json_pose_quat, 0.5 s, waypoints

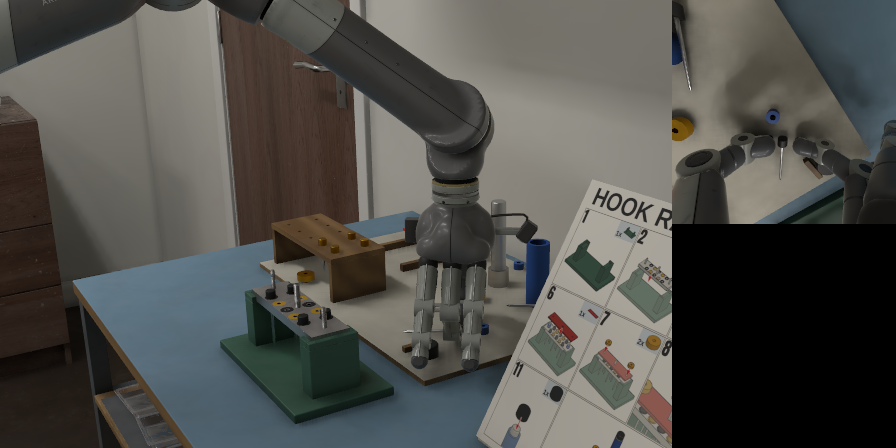R 694 -231 17, -3 -3 -100, -71 -71 4, 20, tips 0 -23 158, 30 125 157, 0 21 160, -30 123 159. Base. Camera -24 -1138 540, 49 82 -31, 85 -53 -5
{"arm": {"position": [0.694, -0.231, 0.017], "rotation": [0.019, 0.924, -0.383, -0.009], "gripper": 0.020, "thumb": [0.000, -0.023, 0.158], "index": [0.030, 0.125, 0.157], "middle": [0.000, 0.021, 0.160], "ring": [-0.030, 0.123, 0.159]}, "base": [0.000, 0.000, 0.000]}

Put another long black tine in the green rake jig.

{"arm": {"position": [0.694, -0.231, 0.010], "rotation": [0.019, 0.924, -0.383, -0.008], "gripper": 0.012, "thumb": [0.000, -0.018, 0.158], "middle": [0.000, 0.016, 0.160], "ring": [-0.030, 0.125, 0.157]}}
